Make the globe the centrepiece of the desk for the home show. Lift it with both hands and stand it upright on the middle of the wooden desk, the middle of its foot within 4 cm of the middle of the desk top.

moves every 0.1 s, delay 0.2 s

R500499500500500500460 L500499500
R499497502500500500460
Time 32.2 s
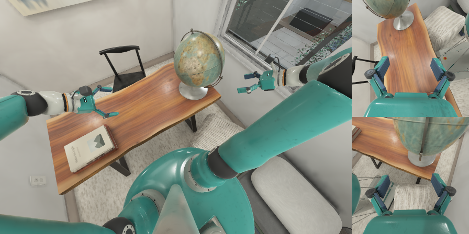C564 R582613351433564539553503585096e578537284 L435607319562563546529536411096e420541230

R498494506499501500460
R495488512499501500460
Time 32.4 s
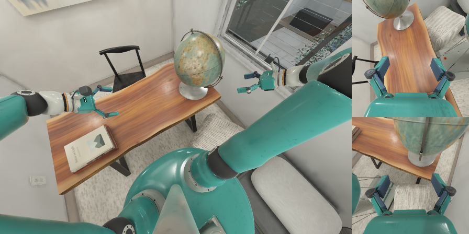C564 R581612351433564539553503585090e577537284 L435607319562563546529536411096e420541230

R491483519499501501460
R488479524498502501460
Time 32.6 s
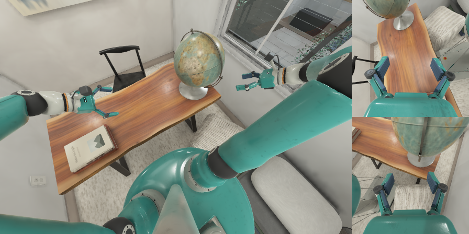C564 R580610353434564539553504584066e577537285 L435607319562563546529536411096e420541230

R487478526498502501500
R487477526498502501500
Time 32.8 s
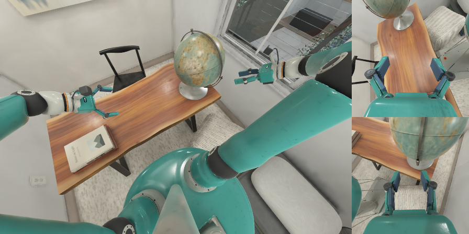C564 R578606359434564538554506584036e576537285 L435607319562563546529536411096e420541230

R487478525498503501500
R489482519
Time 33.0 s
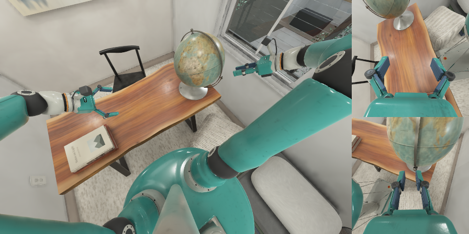C564 R575601365434565538556508583026e576537287 L435607319562563546529536411096e420541230

R493488512
R497493506500501501500
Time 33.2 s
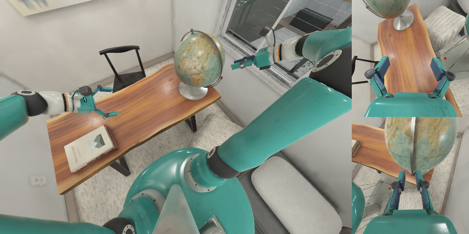C564 R572597369434565539557509582026e575538288 L435607319562563546529536411096e420541230

R499496502
hold
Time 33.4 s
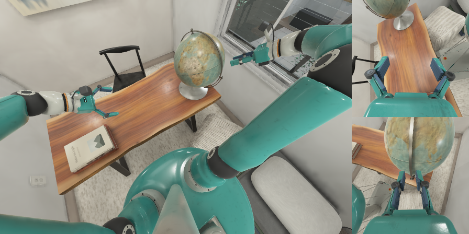C564 R571596371434565539557509581026e575538288 L435607319562563546529536411096e420541230

hold
hold
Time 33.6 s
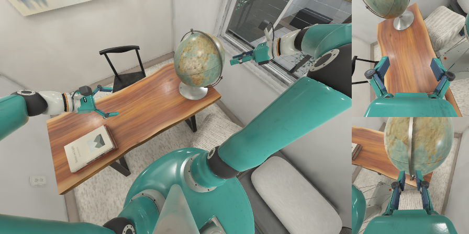C564 R571596371434565539558510581026e575538288 L435607319562563546529536411096e420541230

hold
hold
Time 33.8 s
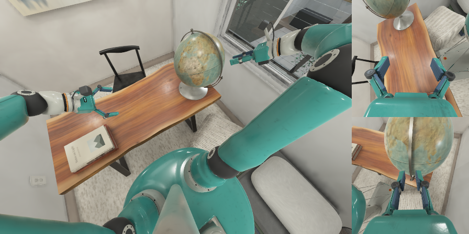C564 R571596371434564539558510581026e575538288 L435607319562563546529536411096e420541230

hold
R501498499
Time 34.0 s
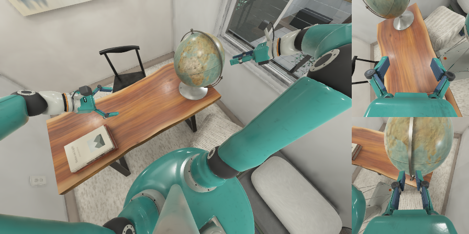C564 R571596371434564539558509581026e575538288 L435607319562563546529536411096e420541230

hold
hold
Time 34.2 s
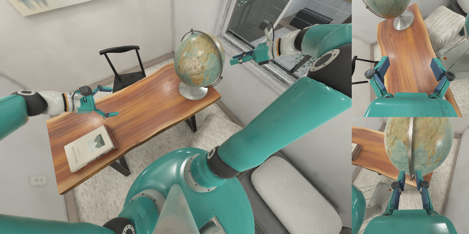C564 R571595371434564539558510581026e575538288 L435607319562563546529536411096e420541230

R500500501
R497504504500499500500
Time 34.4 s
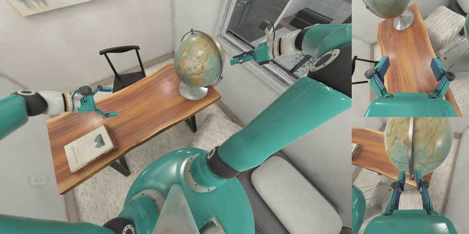C564 R571595371434564539558510581026e575538288 L435607319562563546529536411096e420541230

R494508507500498500500
R491513511500497500500
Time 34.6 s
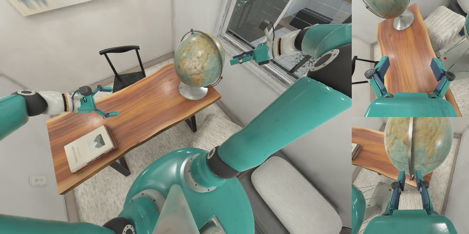C564 R570596372434564539557510582026e575538289 L435607319562563546529536411096e420541230

R489516513500497500500
R489514511500498500500
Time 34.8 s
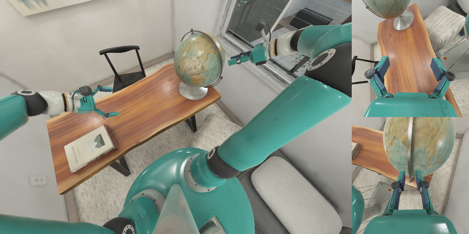C564 R568599374433565537555510583026e576540292 L435607319562563546529536411096e420541230

R490510507
R492506503
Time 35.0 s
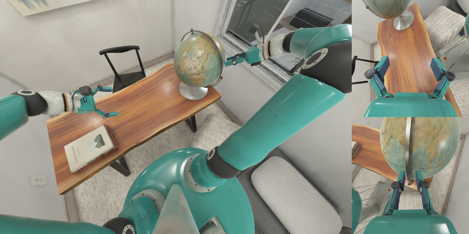C564 R566603377433565536554510584026e577541294 L435607319562563546529536411096e420541230

R495503501500500500500
R498501500
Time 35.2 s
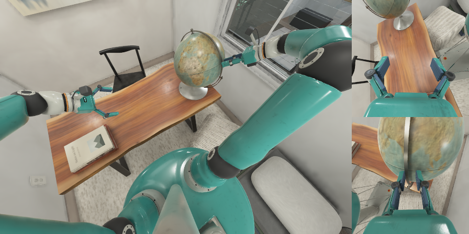C564 R564605378432565536554510584026e576542295 L435607319562563546529536411096e420541230

hold
hold
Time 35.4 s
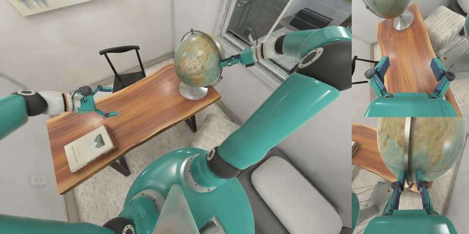C564 R563605378432565535554510584026e576542295 L435607319562563546529536411096e420541230

R501498500500500500474
hold
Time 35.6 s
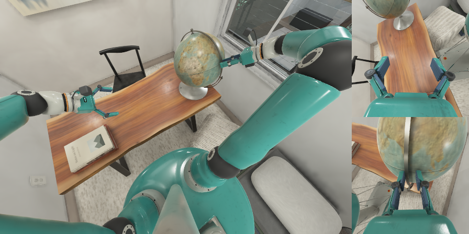C564 R563605378432565535554510584026e576542295 L435607319562563546529536411096e420541230

R500499500
hold
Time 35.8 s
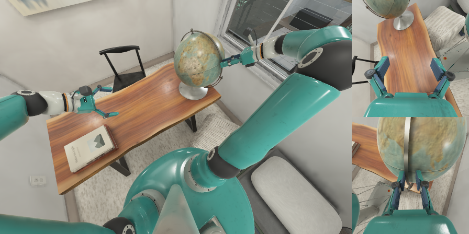C564 R563605378432565535553510584018e576542296 L435607319562563546529536411096e420541230

hold
hold
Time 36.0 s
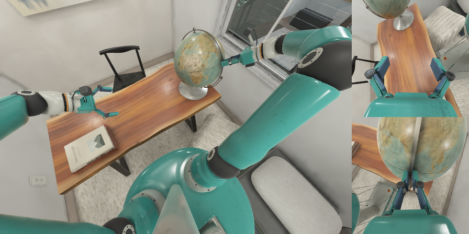C564 R563605378432565535554510584007e576542296 L435607319562563546529536411096e420541230

hold
hold
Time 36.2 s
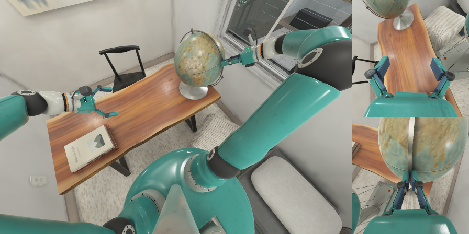C564 R563605378432565535554511584005e576542296 L435607319562563546529536411096e420541230

R498498498500501499500 L504500506
R496496496500503499500 L508503513501501499500
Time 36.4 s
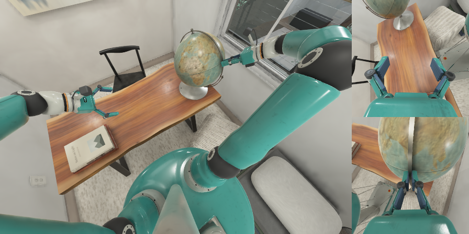C564 R563605378432565535554511584005e576542296 L435607319562563546529536411096e420541230

R491496491500505499500 L513507523502502498500
R486496487500508500500 L517509531503502497500
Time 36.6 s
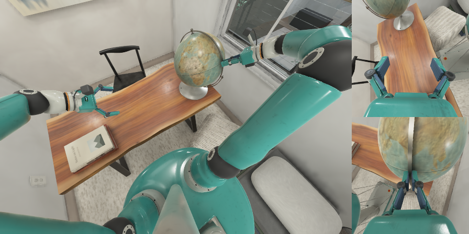C564 R562605377434565537555510583005e575540294 L437608322563563545528536411096e419542232

R481496482500511500500 L520511535504502497500
R477497478500513500500 L522512537504501497500
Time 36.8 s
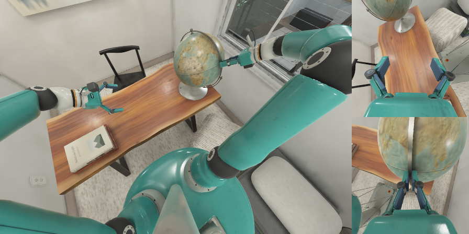C564 R559605374437566541561510579005e573537289 L441610329565561545528537411096e420544239

R475497475500514501500 L523513537504501497500
R474496474500515501500 L523513537504501497500
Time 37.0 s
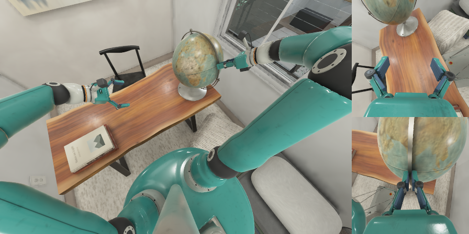C564 R554605370441566547568509572005e570533281 L446613337567558546527539412096e420548246

R475496474500514500500 L524512536504501497500
R477497475500513500500 L524513536505501497500
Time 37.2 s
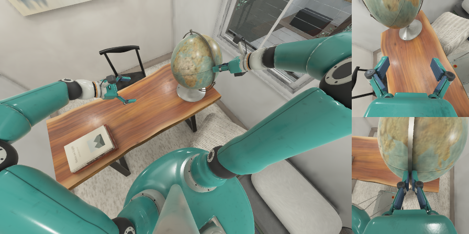C564 R548605364447566554577510564005e567530272 L451617345569555547527540412096e422553254

R480498478501511501500 L524513536505500497500
R484498483501508501500 L525513535505500497500
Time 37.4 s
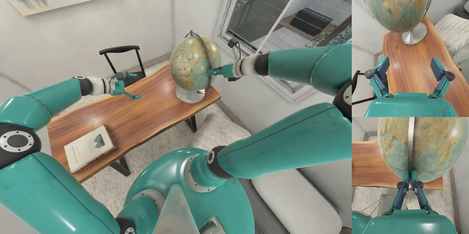C564 R543605359453566559583510555005e566529263 L456620353571552547527542413096e424558261

R489499488501505501500 L525513534505500497500
R494500493501503501500 L523513531505500498500
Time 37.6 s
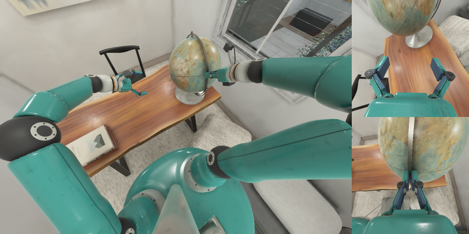C564 R539605355458565563587509549005e566529257 L461623361572549549527545415096e427564268

R497500496 L517509523504499498500
L511505514503499498500
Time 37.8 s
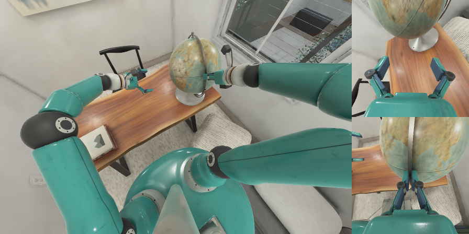C564 R538605354459564565588509546005e567529255 L467627369573546550528547416096e430570274

L505501506
hold
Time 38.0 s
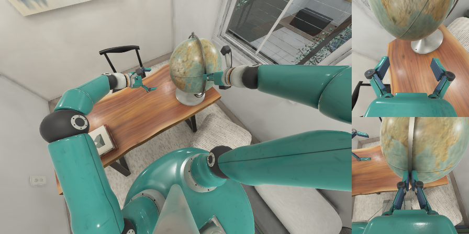C564 R538605353459564565588509546005e567529255 L469628372574544551529548417096e432574276

hold
hold
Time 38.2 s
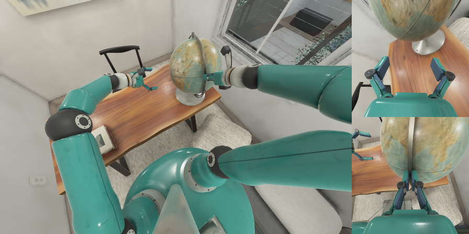C564 R538605353459564565588509546005e567529255 L470628373574544552529549417096e432574277

hold
hold
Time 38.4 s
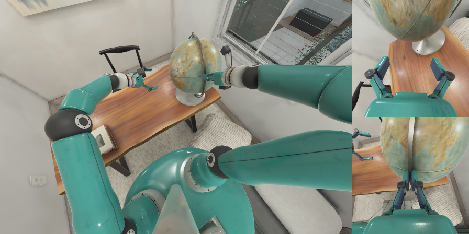C564 R538605354459564565588509546005e567529255 L470628373573544552529549418096e432574276

L500498499
L500497499
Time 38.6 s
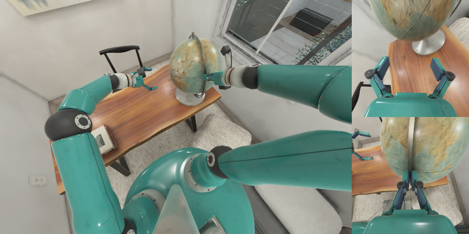C564 R538605354459564565588509546005e567529255 L470628373573544552529549418096e432574276

hold
hold
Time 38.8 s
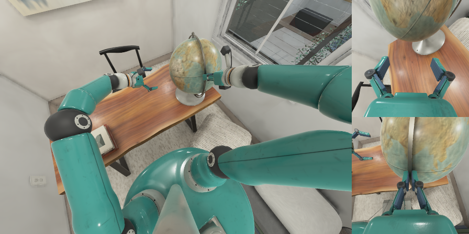C564 R538605354459564565588509546005e567529255 L470628372573544552529549418096e432574276

hold
R500500499499500500514
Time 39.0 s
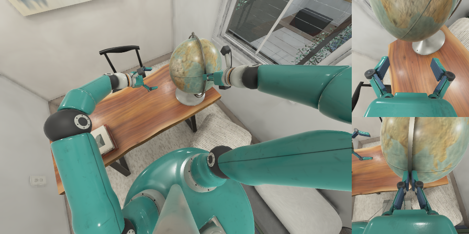C564 R538605353459564565588509546005e567529255 L470628372573544552529549418096e432574276

hold
hold
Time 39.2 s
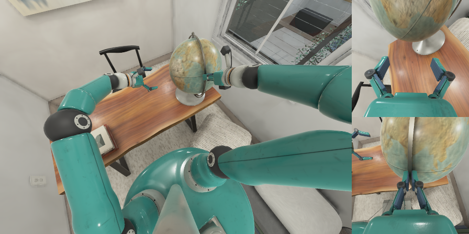C564 R538605353459564565588509546005e567529255 L470628372573544552529549418096e432574276

hold
R500499500
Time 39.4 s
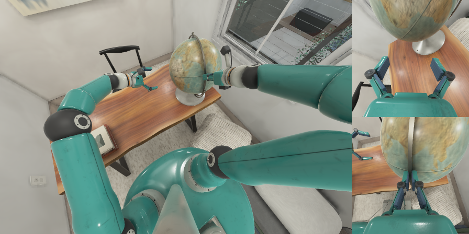C564 R538605353459565564588509546013e567530255 L470628372573544552529549418096e432574276

hold
R502496498
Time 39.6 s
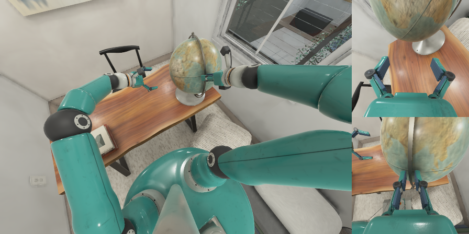C564 R538605353459565564588510546020e567530255 L470628372573544552529549418096e432574276

R505492495501500500500 L501499499
R509484493500501503500 L503499499500500499500
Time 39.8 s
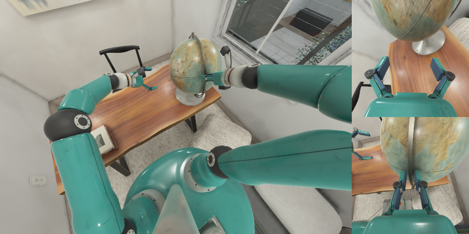C564 R538605353459565564588510546020e567529254 L470628372573544552529549418096e432574276

R515476491497504508500 L505499499499500498500
R520472496493507514540 L507501499498499497500
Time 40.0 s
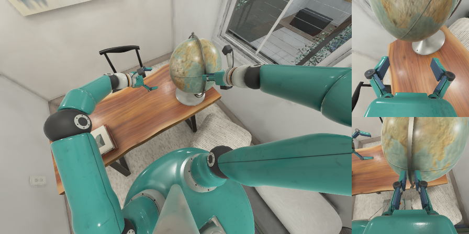C564 R540602352458564565588511546020e565529251 L470628372574543552530548418096e432574276

R522474506489508519540 L508501500497499496500
R523481516487509522540 L508501500497499496500
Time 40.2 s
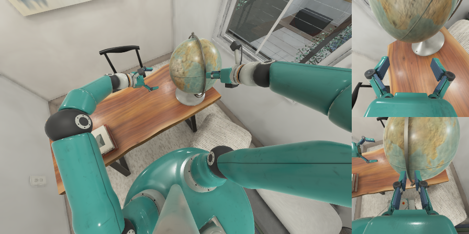C564 R544596351455563564589522540020e562529249 L471628372574542552531546417096e432574277

R525489523486509523540 L508502501497500497500
R527496528487509524540 L508502500497500497500
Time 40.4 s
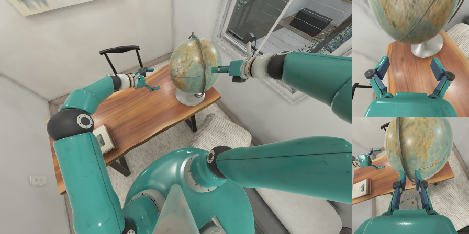C564 R549592354449561561586541531030e561528254 L473629372575541551533543416096e433574277

R529503532487509524540 L509501499498499496500
R530510536488508524539 L509501499498499496500
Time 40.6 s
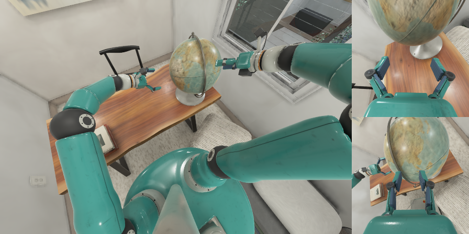C564 R557591362441556558576563517063e564529265 L475629372576540550535540415096e434575278

R530517537489508524500 L508501500497499496500
R529524537490508523500 L507501500497499496500
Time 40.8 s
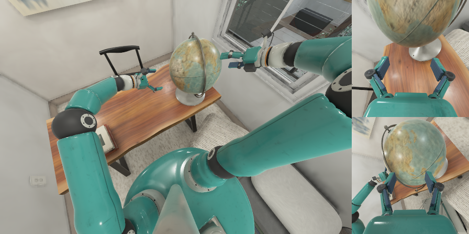C564 R562593368436552556567574509084e569532277 L477630372577539550536538415096e434576278

R526528536491508522500 L507501499498500497500
R523532534492507521500 L507501499498500497500
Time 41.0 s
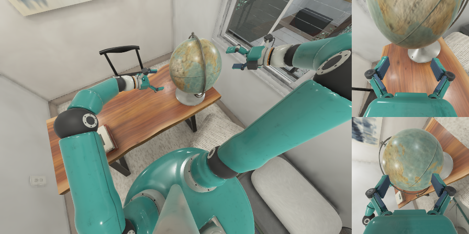C564 R568598376430545556553585498095e576539289 L478630372578538550538535414096e435576279

R519535533492506520500 L506501500498500497500
R514538532492506520500 L506501500498500497500
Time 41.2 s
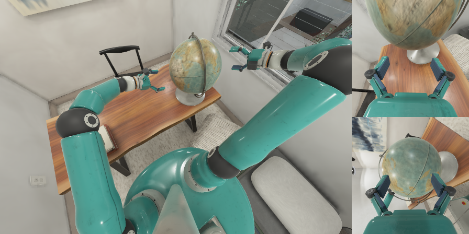C564 R573605384426537557538592490095e583547299 L480631372579537550539533414096e435577279

R508540532492506521500 L507500499498499497500
R502538530492505520500 L507500499498499497500
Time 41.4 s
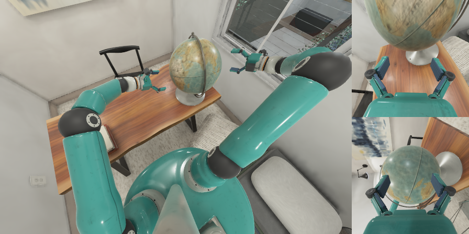C564 R577614391423529557523596482095e588558307 L481631372579536549540530413096e436578280

R496534526493504517500 L506500500498500498500
R493526520495503513500 L504500499498500498500
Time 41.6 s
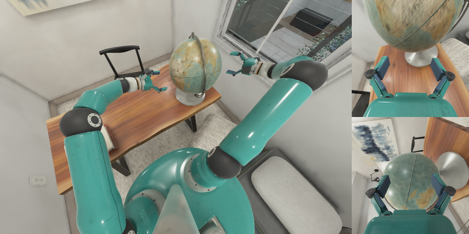C564 R577623398422521558507597475095e592569314 L483632372580535549541528413096e436578280

R493516513496501509500 L502499499
R495507506498501504500 L501499499
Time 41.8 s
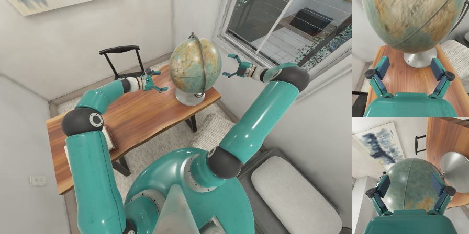C564 R576630403421515559496595470095e593577319 L484632372580535549542526413096e437578280

R498501502500501501500
hold
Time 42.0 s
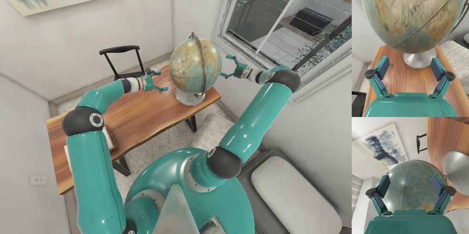C564 R575632405420513559492595468095e593580321 L484632372580534549542526413096e437578280

R500499499
hold
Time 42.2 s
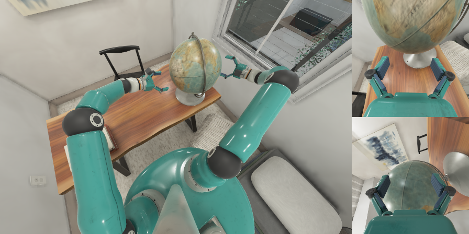C564 R575632405421513559492595469095e593580321 L484632372580534549542526413096e437578280

R497499500 L504499501
R491500500 L509501503500500499500
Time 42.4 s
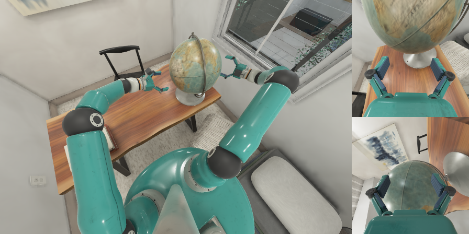C564 R575632405421513559492595469095e593580321 L484632372580534549542526413096e437578280

R484502501 L515503506
R479503502499500501500 L520505509
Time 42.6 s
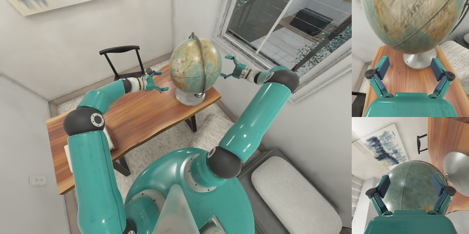C564 R573632405421513559492595469095e592580321 L486633373581534549542526413096e438579281

R478502502 L521505510
R482501502 L518503508
